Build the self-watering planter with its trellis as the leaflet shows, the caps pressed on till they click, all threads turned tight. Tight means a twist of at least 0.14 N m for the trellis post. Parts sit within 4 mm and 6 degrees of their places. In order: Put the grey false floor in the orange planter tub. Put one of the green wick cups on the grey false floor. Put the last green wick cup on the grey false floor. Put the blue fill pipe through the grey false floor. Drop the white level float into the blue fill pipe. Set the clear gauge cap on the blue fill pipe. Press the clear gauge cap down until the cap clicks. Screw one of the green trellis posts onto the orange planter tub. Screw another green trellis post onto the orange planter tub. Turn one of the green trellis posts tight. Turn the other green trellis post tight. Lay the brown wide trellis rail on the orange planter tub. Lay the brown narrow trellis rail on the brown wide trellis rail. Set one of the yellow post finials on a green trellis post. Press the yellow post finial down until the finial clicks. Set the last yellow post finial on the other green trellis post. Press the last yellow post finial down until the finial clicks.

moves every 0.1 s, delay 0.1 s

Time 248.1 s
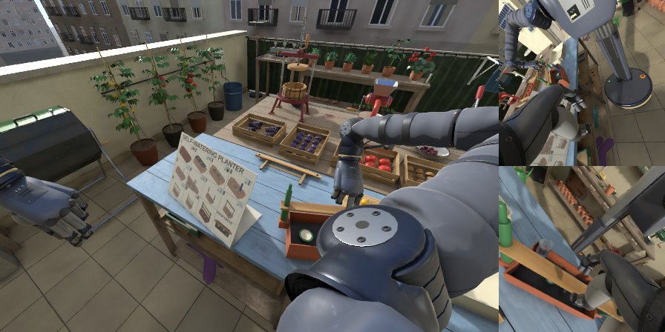C540 R576612343499600502484502401047t515516625i524578626m506577625r490541566l478539559e610531305 L408590305500600500402500521031t516476625i524430626m506430625r490460566l479461559e386546237 E454540

R500451500
R500458500
R500468500e498487494
R500478500e496485496
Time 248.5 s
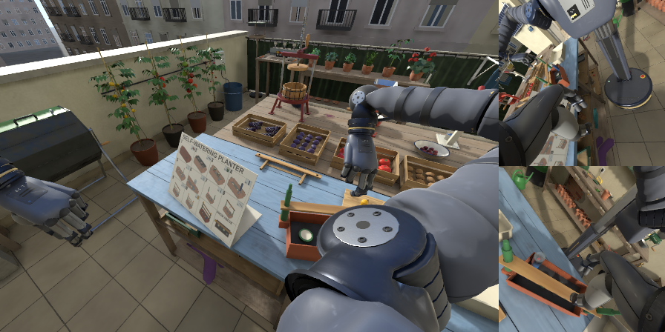C540 R576591343499600502485502401047t515516625i524578626m506577625r490541566l478539559e611527300 L408590305500600500402500521031t516476625i524430626m506430625r490460566l479461559e386546237 E454540

R500487500e497490498
R500492500e499495498
R500495500
hold
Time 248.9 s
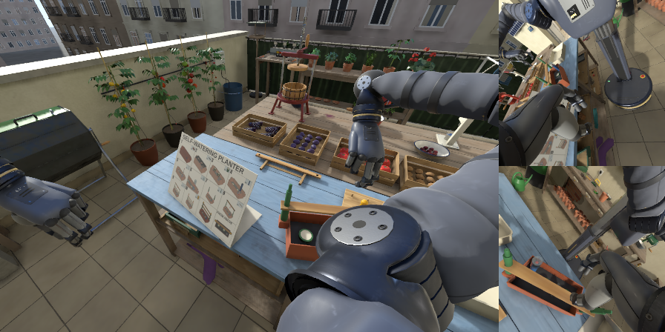C540 R576584343499600502484502401047t515516625i524578626m506577625r490541566l478539559e610522299 L408590305500600500402500521031t516476625i524430626m506430625r490460566l479461559e386546237 E454540

hold
hold
B500500505
B500500519
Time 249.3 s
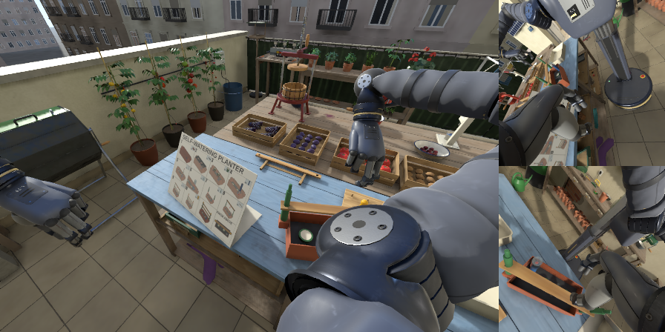C540 R576583343499600502484502401047t515516625i524578626m506577625r490541566l478539559e609522299 L408590305500600500402500521031t516476625i524430626m506430625r490460566l479461559e386546237 E454540

R499500500 L499500499 B500500537
B500500552
R497499500 B500500558
B500500556
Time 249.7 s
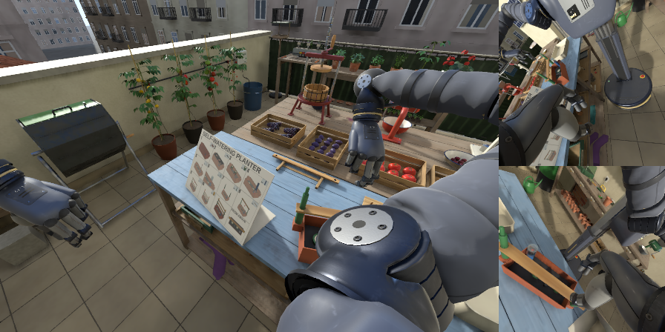C540 R576584343499600502484502401047t515516625i524578626m506577625r490541566l478539559e611522296 L408590305500600500402500521031t516476625i524430626m506430625r490460566l479461559e386546239 E454540

B500500545
B500500528
B502500510
R503500499 L503499501 B510500500
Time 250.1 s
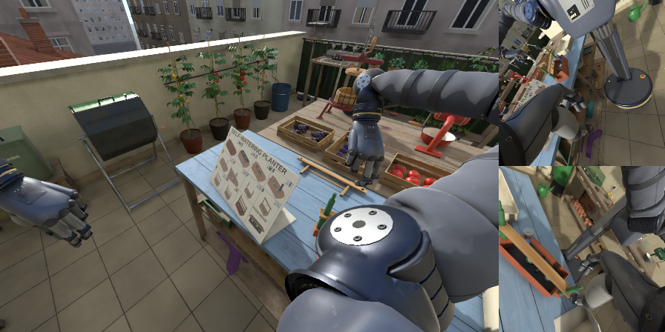C540 R576583343500600502484502401047t515516625i524578626m506577625r490541566l478539559e610522299 L408590305501600500402500521031t516476625i524430626m506430625r490460566l479461559e387546237 E454540

L501500502 B523500498
B536500499
B547500499
R495501504 B555500500
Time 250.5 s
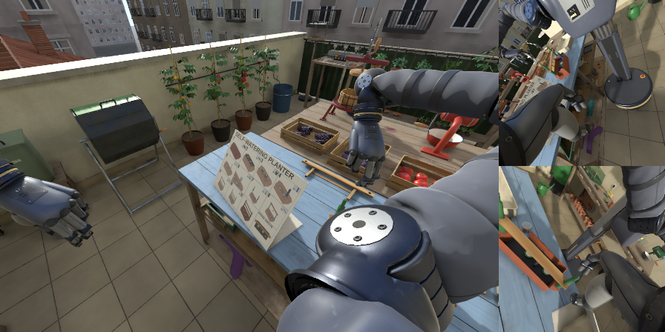C540 R576583343499600502484502401047t515516625i524578626m506577625r490541566l478539559e610522298 L408589305500600501402500521031t516476625i524430626m506430625r490460566l479461559e387546236 E454540

B559500500
B559500500
B555500500
B547500500
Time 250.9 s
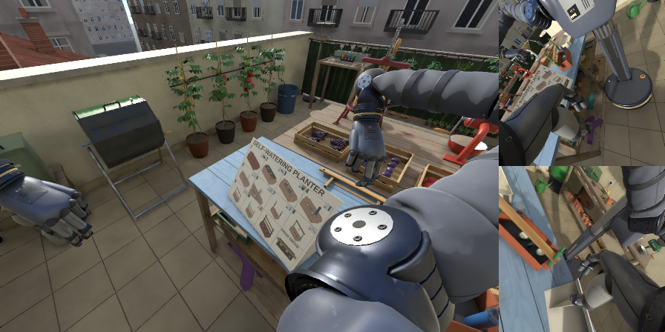C540 R576584343499600502484502401047t515516625i524578626m506577625r490541566l478539559e612522296 L408590305500600500402500521031t516476625i524430626m506430625r490460566l479461559e389546234 E454540

B537500500
B524500500
B510500499
B501500491
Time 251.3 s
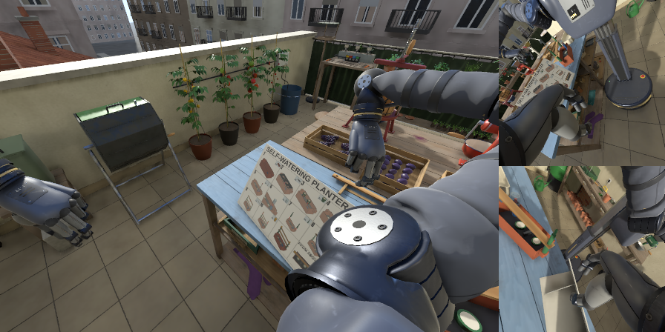C540 R577584343500600502484502401047t515516625i524578626m506577625r490541566l478539559e611522297 L408590305501600500402501521031t516476625i524430626m506430625r490460566l479461559e388546235 E454540

B499500475
B500500457
R501501501 L501501503 B500500444
B500500439
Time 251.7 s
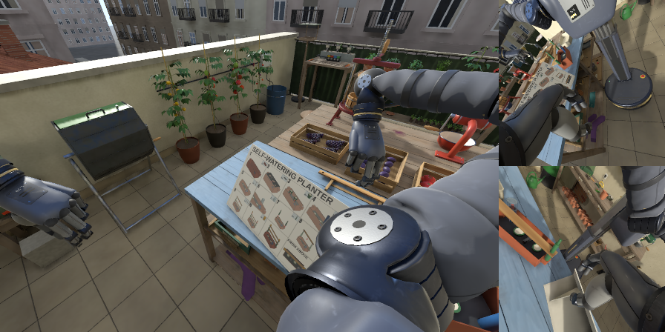C540 R576583343500600502484502401047t515516625i524578626m506577625r490541566l478539559e608522302 L408590305500600500402500521031t516476625i524430626m506430625r490460566l479461559e386546235 E454540

B500500442
B500500452
B500500468
R498499499 L498500498 B500500486
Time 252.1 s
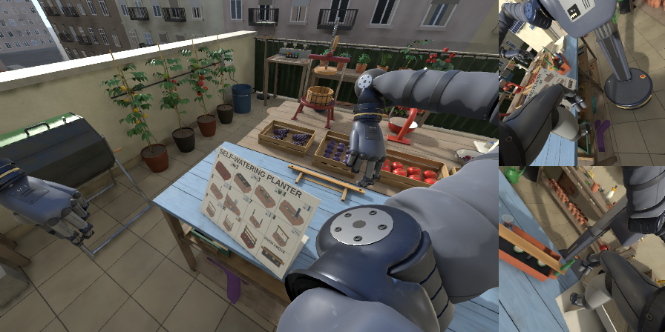C540 R576584343499600502484502401047t515516625i524578626m506577625r490541566l478539559e608522300 L408590305500600500402500521031t516476625i524430626m506430625r490460566l479461559e386546235 E454540

R496499501 L496501498
R496499501500500500500
hold
L502499500
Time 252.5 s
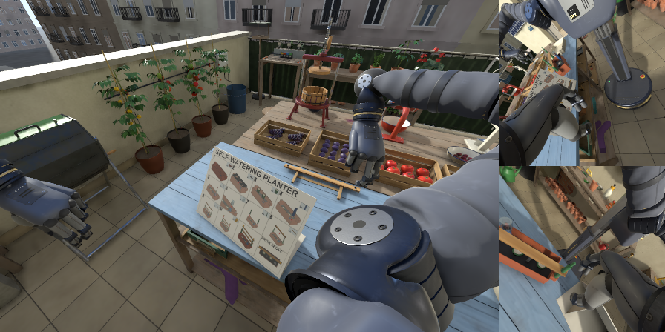C540 R576583343499600502484502401047t515516625i524578626m506577625r490541566l478539559e610522299 L408590305500600500402500521031t516476625i524430626m506430625r490460566l479461559e387546237 E454540

hold
hold
hold
R500505506500508500500t500504500i500496500m500497500
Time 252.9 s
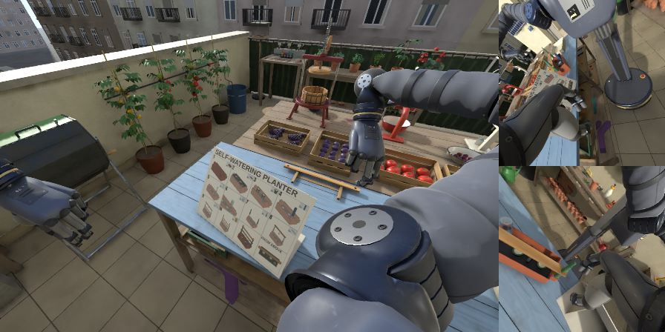C540 R576583343499600502484502401047t515516625i524578626m506577625r490541566l478539559e609522299 L408590305500600500402500521031t516476625i524430626m506430625r490460566l479461559e386546237 E454540

R502510513500516500500i500498500m500498500l501500500
R504513516500518500500t500509498i500496499m500496499r500500498l501500499
R504513516500518500500t500502500i500498500m500499500r500499500l501500500
R503512515500519500500t500505499i500496500m500497500r500500499
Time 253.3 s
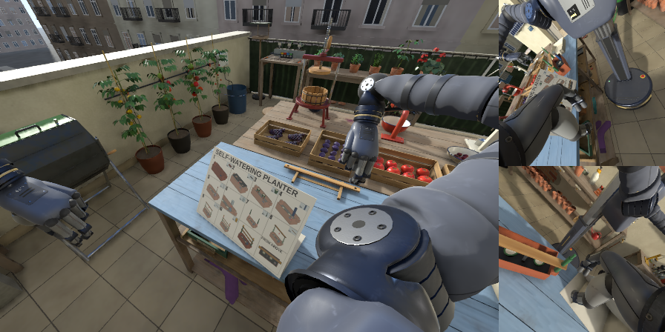C540 R577588349500600502463502407036t515522624i524574625m506574625r490541565l479539559e609523301 L408590305500600500402500521031t516476625i524430626m506430625r490460566l479461559e386546237 E454540

R502511514500519500500t500498500i500500501m500500501r500500501
R502511514500518500500t500498500i500501500l500500501
R503512515501518500500i500501500
R503513516501518500500
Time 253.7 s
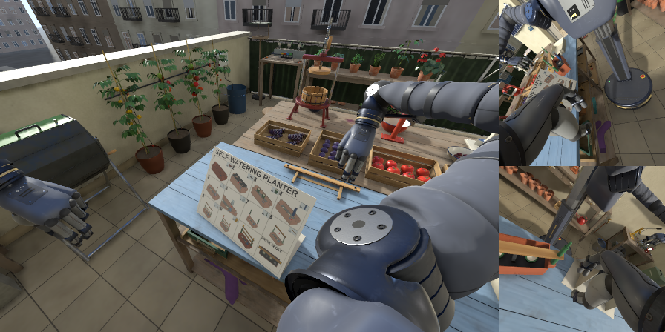C540 R579593355500600501438501422037t515521624i524573626m506574626r490540566l479539559e609526303 L408590305500600500402500521031t516476625i524430626m506430625r490460566l479461559e386546237 E454540

R503512516500518500500
R503512515500519500500
R503512515500519500500
R503512515500518500500
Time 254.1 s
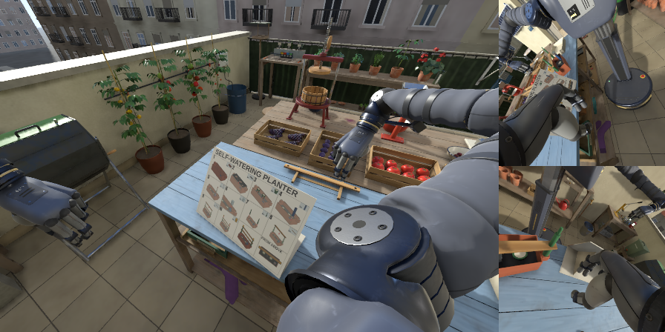C540 R580599362501600501418501443038t515521624i524573626m506574626r490540566l479539560e609528305 L408590305500600500402500521031t516476625i524430626m506430625r490460566l479461559e386546237 E454540

R503512515501518500500e499501503
R503512515501518500500e500502501
R503511514500518500500e503510500
R503512515500519500500e503510500
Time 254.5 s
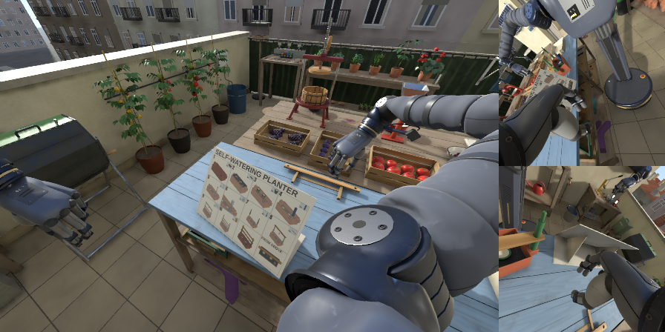C540 R582604369501600501405501468038t515521624i524573626m506574626r490540566l479539560e609529307 L408590305500600500402500521031t516476625i524430626m506430625r490460566l479461559e386546237 E454540

R503512515500519500500e503510500
R503512515500518500500e504512498
R503512515501518500500e503510499
R503512515501518500500e503510498
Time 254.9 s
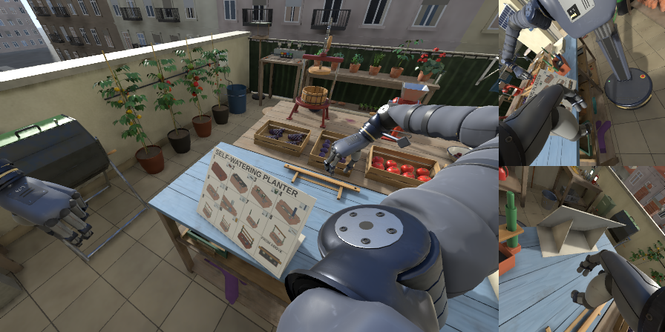C540 R583610376501600500400501496038t515521624i524573626m506574626r490540566l479539560e610535307 L408590305500600500402500521031t516476625i524430626m506430625r490460566l479461559e386546237 E454540

R503512515500518500500e502509499
R502512515500519500500e502509500
R503512515500519499500e503511498
R503511515501518499500e502508499
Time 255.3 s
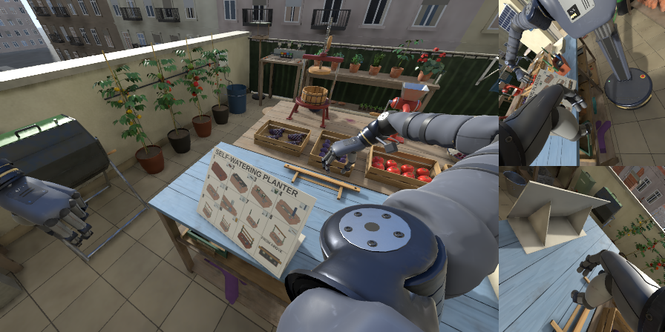C540 R585615383501600500403501525038t515521624i524573626m506574626r490540566l479539560e611539307 L408590305500600500402500521031t516476625i524430626m506430625r490460566l479461559e386546237 E454540

R503511515501518500500e499501503
R503512514500518500500e498500504
R503513515500518500500e499504503
R503512515501519500500e500506503
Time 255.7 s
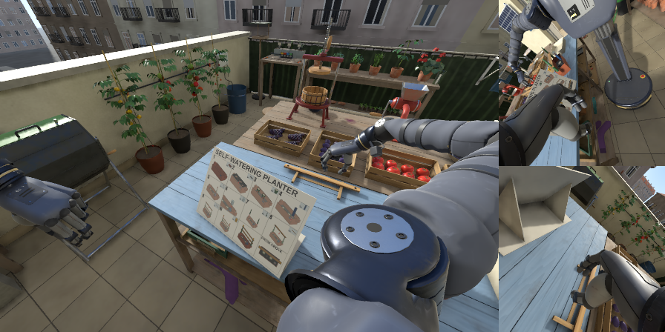C540 R586621389501600499414501551038t515521624i524573626m506574626r490540566l479539560e611541308 L408590305500600500402500521031t516476625i524430626m506430625r490460566l479461559e386546237 E454540

R503512515501519500500e499503503
R503512515500518500500
R503512515500518500500
R503512515501518499500
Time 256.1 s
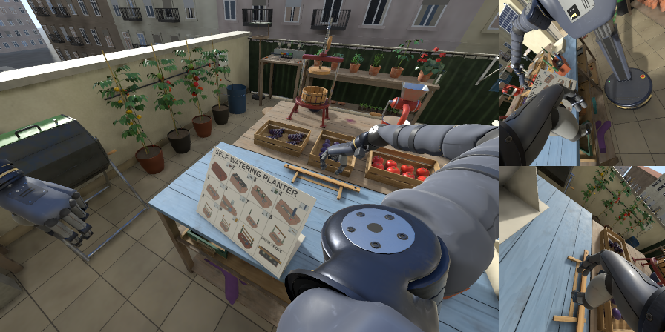C540 R588626396500600499432501573038t515521624i524573626m506574626r490540566l479539560e610543310 L408590305500600500402500521031t516476625i524430626m506430625r490460566l479461559e386546237 E454540

R503512515501518499500
R502512515500519500500
R503512515500519500500
R503512515500518500500
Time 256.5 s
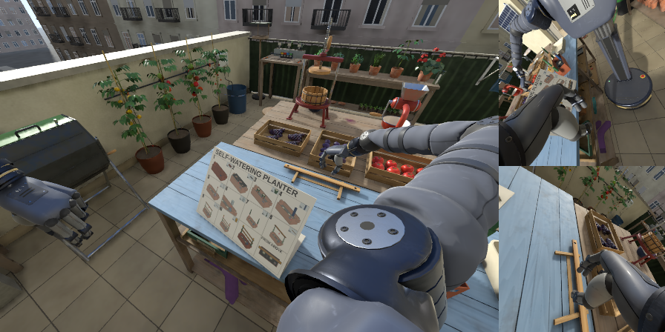C540 R589632403500600499456501590038t515521624i524573626m506574626r490540566l479539560e607542315 L408590305500600500402500521031t516476625i524430626m506430625r490460566l479461559e386546237 E454540

R503512515501518500500
R503512515501519499500
R503512515500519499500
R503512514500518500500e484501519
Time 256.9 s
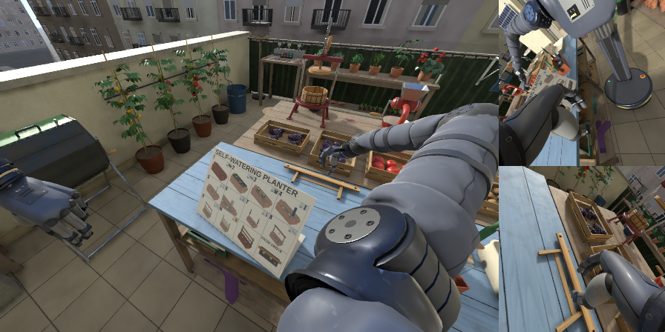C540 R591637410501600500483501598038t515521624i524573626m506574626r490540566l479539560e601540323 L408590305500600500402500521031t516476625i524430626m506430625r490460566l479461559e386546237 E454540

R503512513500517500500e486506517
R503512513500518500500e488509514
R504513513500518500500e491514511
R504513513501518500500
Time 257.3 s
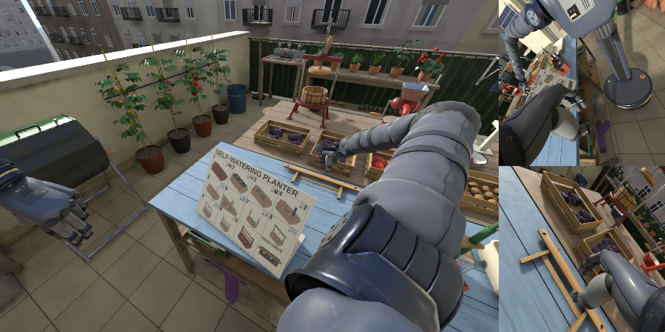C540 R592643416500600499509501600038t515521624i524573626m506574626r490540566l479539560e595542331 L408590305500600500402500521031t516476625i524430626m506430625r490460566l479461559e386546237 E454540

R504514513501519500500
R503515512501520500500
R502516510501519500500
R501516507500516499500
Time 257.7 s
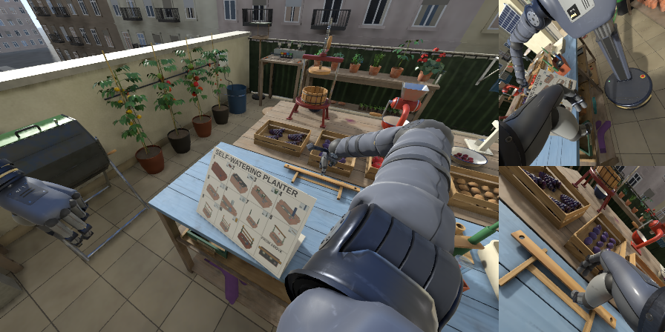C540 R593650421500600500537500593038t515521624i524573626m506574626r490540566l479539560e593553334 L408590305500600500402500521031t516476625i524430626m506430625r490460566l479461559e386546237 E454540

R501513504500512499500
R500510501501507500500
R500506500
R500503499
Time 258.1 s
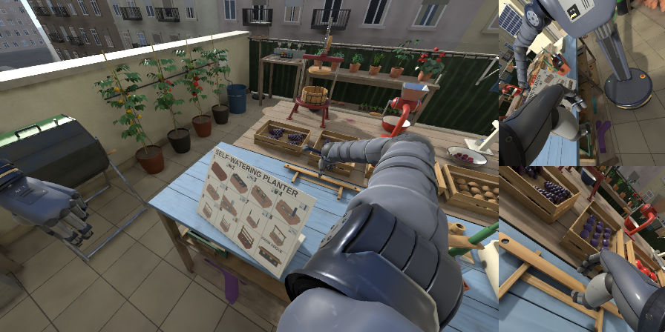C540 R593655423500600500551500586038t515521624i524573626m506574626r490540566l479539560e591562335 L408590305500600500402500521031t516476625i524430626m506430625r490460566l479461559e386546237 E454540

R500501500
hold
hold
R499507500
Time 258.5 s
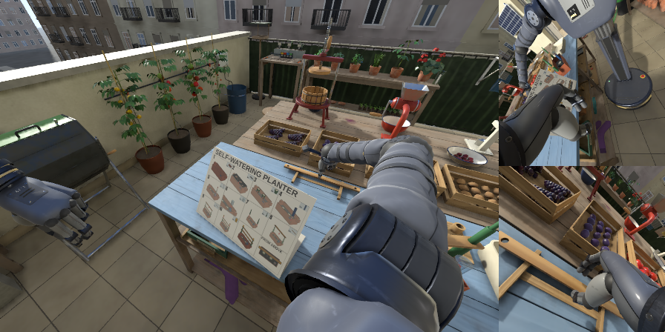C540 R594656423500600500551500586038t515521624i524573626m506574626r490540566l479539560e591563335 L408590305500600500402500521031t516476625i524430626m506430625r490460566l479461559e386546237 E454540

R499515501499500500500t500504501i500495500m500495500
R499517501i500494500m500494500
R500514501t500505500i500494500m500494500
R500507500t500506500i500494500m500494500
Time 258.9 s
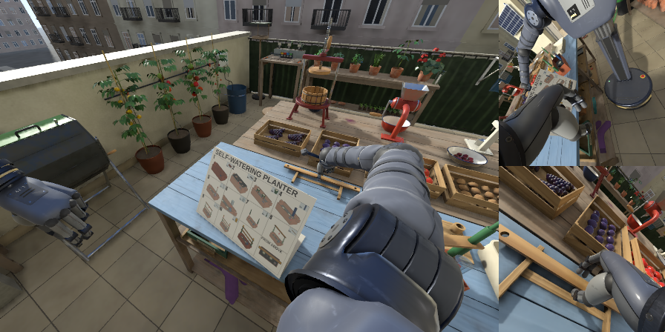C540 R593662423500600499551501586029t515524625i524568626m506569626r490540566l479539560e589568335 L408590305500600500402500521031t516476625i524430626m506430625r490460566l479461559e386546237 E454540

Rt500506500i500494500m500494500
Rt500505500i500494500m500494500
Rt500502499i500498499m500498499
R500500500t500508497i499497498m500497498r500500499l500500499
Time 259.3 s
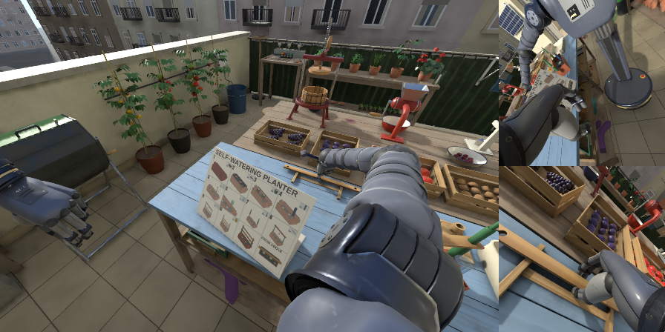C540 R593663423500600499551501586021t515527625i524563626m506563626r490540566l479539560e589570335 L408590305500600500402500521031t516476625i524430626m506430625r490460566l479461559e386546237 E454540

Rt501513496i499495498m500496497r500500497l500500497
Rt501515496i499493498m500494497
Rr500500497l501500497
Rr500500497
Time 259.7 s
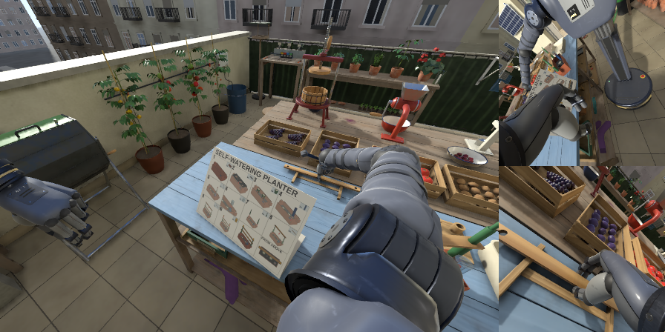C540 R593663423500600499551501586019t515529624i524563625m507563625r490540563l479539557e589570335 L408590305500600500402500521031t516476625i524430626m506430625r490460566l479461559e386546237 E454540

Rm499494498l501501498
R500496500r500500497l500500498
R500489500
R500479500r500501497l500500498
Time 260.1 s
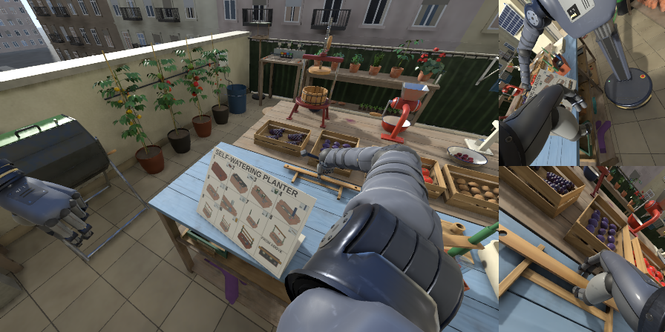C540 R593662423500600499551501586019t515529624i524563625m506564625r490540560l479540554e589569335 L408590305500600500402500521031t516476625i524430626m506430625r490460566l479461559e386546237 E454540

R500471499
R500463499
R500456500r500501498l500501498
R500451500
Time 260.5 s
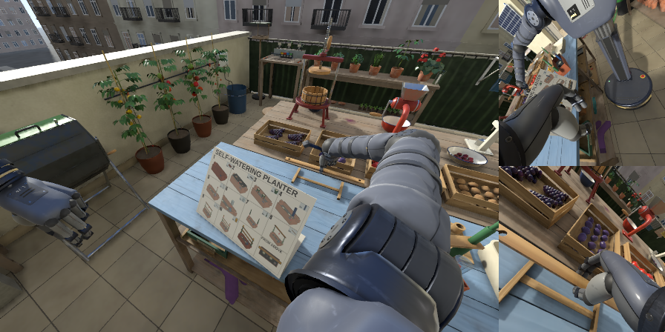C540 R593648423500600500551500586019t515529624i524563625m506564625r490541558l479540553e592559335 L408590305500600500402500521031t516476625i524430626m506430625r490460566l479461559e386546237 E454540

R500450499
R500450499r499502499l500501499
R499450500
R500451500
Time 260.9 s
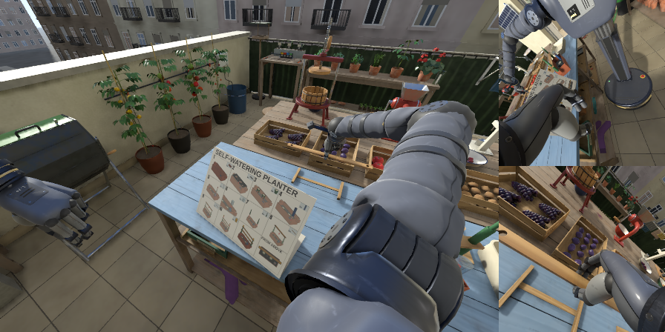C540 R593626423500600500551500586019t515529624i524563625m506564625r490543556l478541551e594542332 L408590305500600500402500521031t516476625i524430626m506430625r490460566l479461559e386546237 E454540

R500451500
R500451500
R500453500
R499460500
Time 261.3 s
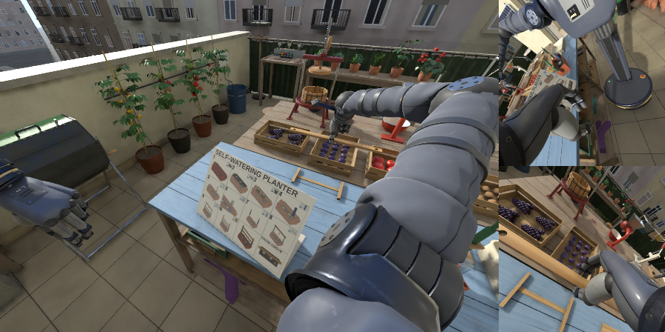C540 R593604423500600500551500586019t515529624i524563625m506564625r490543555l478542550e596531327 L408590305500600500402500521031t516476625i524430626m506430625r490460566l479461559e386546237 E454540

R499470500
R500482500
hold
R501499500
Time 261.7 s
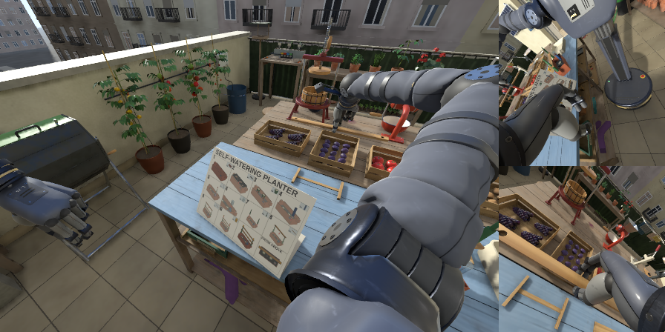C540 R593593423500600500551500586019t515529624i524563625m506564625r490543555l478542550e596526325 L408590305500600500402500521031t516476625i524430626m506430625r490460566l479461559e386546237 E454540

hold
hold
B500500505
B500500518
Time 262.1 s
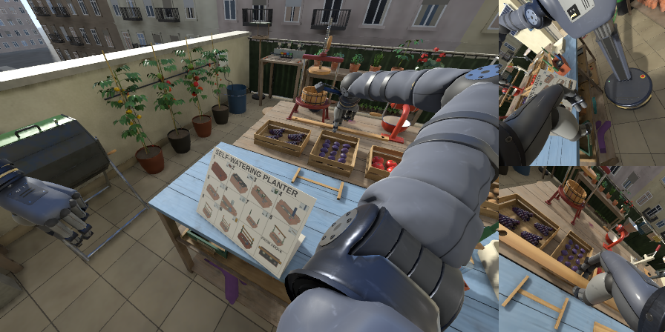C540 R593593423500600499551500586019t515529624i524563625m506564625r490543555l478542550e596526324 L408590305500600500402500521031t516476625i524430626m506430625r490460566l479461559e386546237 E454540

R498500500 L499500499 B500500536
R496499500 B500500551
B500500559
R497498499 L498500498 B500500559
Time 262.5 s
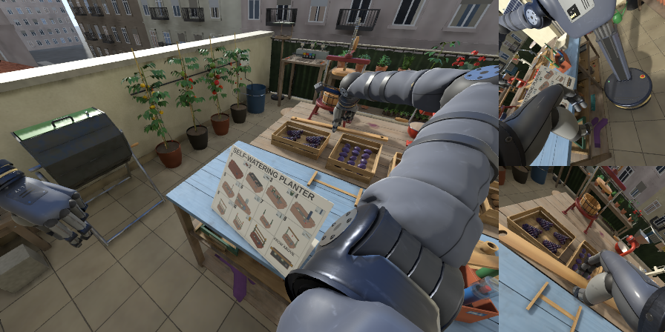C540 R593593423500600499551501586019t515529624i524563625m506564625r490543555l478542550e598526322 L408590305500600500402500521031t516476625i524430626m506430625r490460566l479461559e386546239 E454540

B500500552
B500500539
R503500500 B500500521
R503501500 L502500501 B498500506
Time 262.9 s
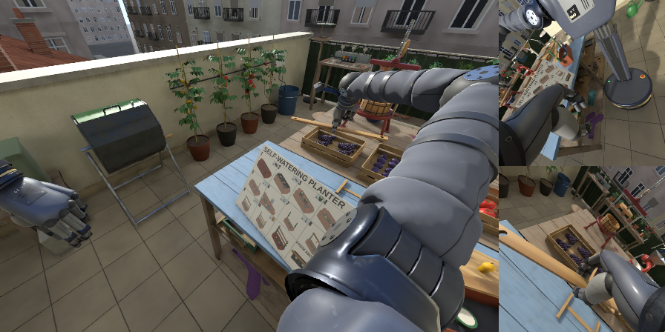C540 R593593424500600499551500586019t515529624i524563625m506564625r490543555l478542550e597526324 L408590305501600500402500521031t516476625i524430626m506430625r490460566l479461559e387546238 E454540

R504501499 L502500502 B491500499
B482500498
R502498497 B473500499
Rt502513497 B464500500
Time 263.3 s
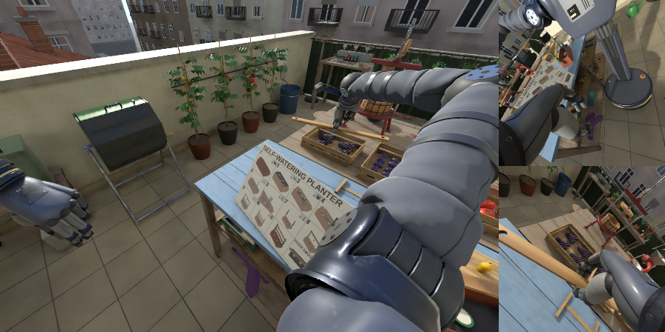C540 R594593423500600499551501586019t515529624i524563625m506564625r490543555l478542550e596526324 L408590305501600500402501521031t516476625i524430626m506430625r490460566l479461559e386546237 E454540

B456500500
B449500500
B443500500
B438500500
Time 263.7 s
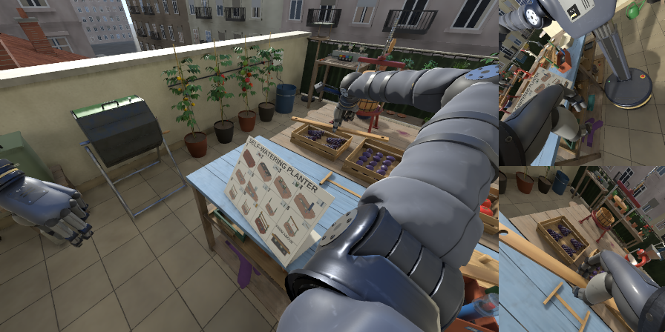C540 R593593423500600499551500586019t515529624i524563625m506563625r490543555l478542550e594526327 L408590305500600500402500521031t516476625i524430626m506430625r490460566l479461559e384546239 E454540

B435500500
B433500501
B433500501
R500499500 B434500500
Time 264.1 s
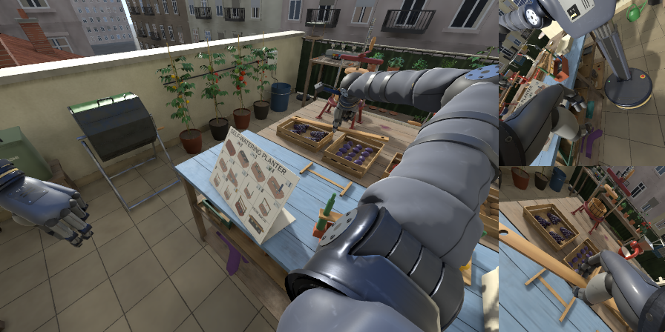C540 R593593423500600499551500586019t515529624i524563625m506563625r490543555l478542550e593526327 L408590305500600500402500521031t516476625i524430626m506430625r490460566l479461559e383546240 E454540

B435500500
B438500500
B443500500
B449500500
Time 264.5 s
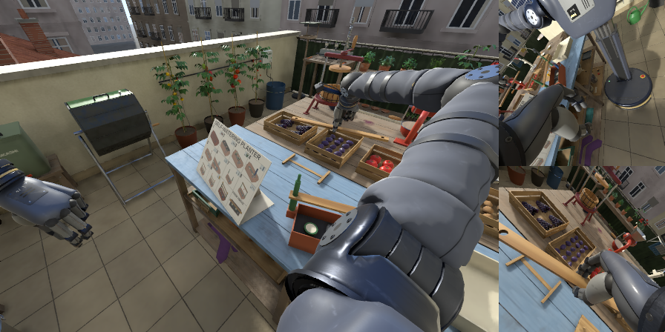C540 R593593423500600500551500586019t515529624i524563625m506563625r490543555l478542550e593526327 L408590305500600500402500521031t516476625i524430626m506430625r490460566l479461559e384546239 E454540

B456500500
B464500500
B473500500
B481500500
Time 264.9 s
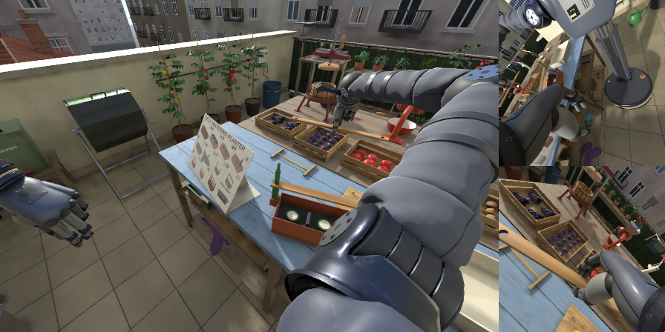C540 R593593423500600500551500586019t515529624i524563625m506563625r490543555l478542550e594526326 L408590305500600500402500521031t516476625i524430626m506430625r490460566l479461559e385546238 E454540

B490500500
B498500496
B501500485
B501500470
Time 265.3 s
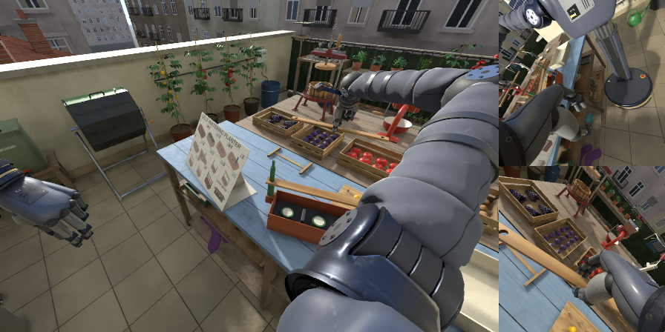C540 R593593423500600500551500586019t515529624i524563625m506563625r490543555l478542550e595526325 L408590305500600500402500521031t516476625i524430626m506430625r490460566l479461559e386546236 E454540

R503501500 L502500501 B500500456
B500500445
R504500498 L504498500 B500500437
B500500432
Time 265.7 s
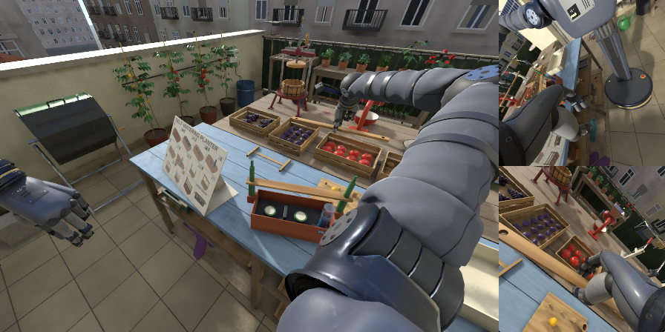C540 R594593423500600499551500586019t515529624i524563625m506563625r490543555l478542550e593526327 L408590305500600500402500521031t516476625i524430626m506430625r490460566l479461559e386546234 E454540

R499499499 B500500429
B500500430
B500500434
R501499500 B500500440
